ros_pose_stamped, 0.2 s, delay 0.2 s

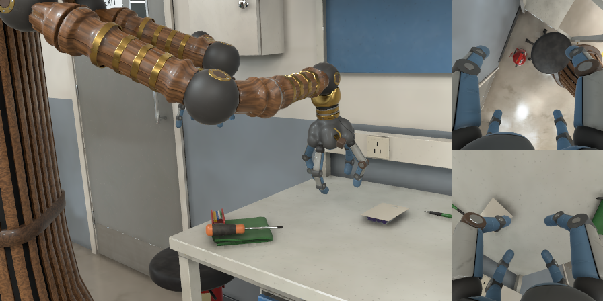R 781 -15 130, 13 14 -98, -73 68 0, 101, tips 0 -60 179, 60 0 179, 0 61 179, -60 0 179. L 415 526 228, 0 0 -100, 47 -88 0, 195, tips 0 110 179, 110 0 179, 0 -110 179, -110 0 179. Camera 490 -1359 531, 0 98 -22, 100 -1 -6
right_pose: {position: {x: 0.7810, y: -0.0147, z: 0.1304}, orientation: {x: -0.397, y: 0.912, z: 0.039, w: 0.090}}
right_gripper: {position: 0.1012}
right_thumb: {thumb_x: 0.0000, thumb_y: -0.0602, thumb_z: 0.1787}
right_index: {index_x: 0.0603, index_y: 0.0003, index_z: 0.1790}
right_middle: {middle_x: 0.0003, middle_y: 0.0607, middle_z: 0.1788}
right_ring: {ring_x: -0.0603, ring_y: -0.0001, ring_z: 0.1789}
left_pose: {position: {x: 0.4150, y: 0.5259, z: 0.2283}, orientation: {x: 0.970, y: 0.242, z: -0.001, w: 0.000}}
left_gripper: {position: 0.1954}
left_thumb: {thumb_x: 0.0000, thumb_y: 0.1097, thumb_z: 0.1788}
left_index: {index_x: 0.1098, index_y: 0.0000, index_z: 0.1788}
left_middle: {middle_x: 0.0000, middle_y: -0.1098, middle_z: 0.1788}
left_ring: {ring_x: -0.1098, ring_y: 0.0000, ring_z: 0.1788}

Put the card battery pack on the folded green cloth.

right_pose: {position: {x: 0.8787, y: -0.0124, z: 0.1212}, orientation: {x: -0.383, y: 0.914, z: 0.048, w: 0.123}}
right_gripper: {position: 0.1018}
right_thumb: {thumb_x: 0.0000, thumb_y: -0.0600, thumb_z: 0.1785}
right_index: {index_x: 0.0598, index_y: 0.0004, index_z: 0.1789}
right_middle: {middle_x: 0.0004, middle_y: 0.0611, middle_z: 0.1789}
right_ring: {ring_x: -0.0599, ring_y: -0.0002, ring_z: 0.1786}
left_pose: {position: {x: 0.4148, y: 0.5259, z: 0.2282}, orientation: {x: 0.970, y: 0.243, z: -0.001, w: 0.000}}
